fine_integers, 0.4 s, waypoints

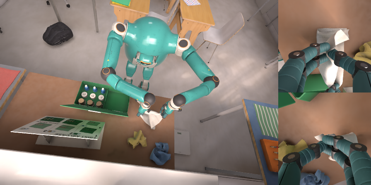R 553 24 145, 5 0 -100, -83 56 -4, 0, tips 0 -4 143, 12 4 143, -12 2 147. L 528 180 165, 2 -7 -100, 99 -12 3, 0, tips 0 14 143, 12 2 145, -12 2 145. Base. Camera 840 -123 1028, -45 12 -89, -11 98 18
55264,2361,14457,-14545,27383,-409,0,0,-381,14256,1152,379,14284,-1152,242,14668,52829,17972,16474,22987,20426,-495,0,0,1382,14350,1152,158,14487,-1151,163,14475,0,0,0

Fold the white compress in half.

54688,1256,18389,-10609,28857,-486,0,0,670,13737,1152,27,14190,-1152,-1235,13982,53082,18418,20029,22385,20981,22,0,0,199,13833,1152,1038,14055,-1152,1021,14047,-1,6,0
